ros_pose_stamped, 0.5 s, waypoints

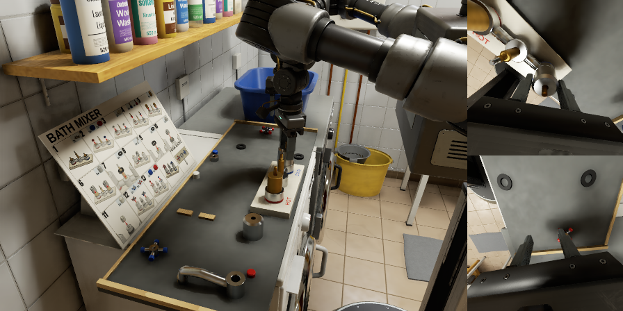R 472 -306 969, 1 0 -100, 99 12 1, 50. L 407 -65 947, 0 0 -100, 49 -87 0, 49. Base. Camera 275 831 1407, 27 -84 -47, -95 -31 -1
right_pose: {position: {x: 0.4718, y: -0.3063, z: 0.9686}, orientation: {x: 0.664, y: 0.748, z: 0.003, w: 0.001}}
right_gripper: {position: 0.0498}
left_pose: {position: {x: 0.4072, y: -0.0647, z: 0.9465}, orientation: {x: 0.967, y: 0.256, z: -0.001, w: 0.000}}
left_gripper: {position: 0.0485}
base: {forward: 0.0000, left: 0.0000, turn_left: 0.000}

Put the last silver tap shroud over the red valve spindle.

right_pose: {position: {x: 0.4719, y: -0.3063, z: 0.9685}, orientation: {x: 0.664, y: 0.748, z: 0.003, w: 0.001}}
left_pose: {position: {x: 0.4067, y: -0.0640, z: 0.9629}, orientation: {x: 0.967, y: 0.256, z: -0.001, w: 0.000}}
left_gripper: {position: 0.0583}
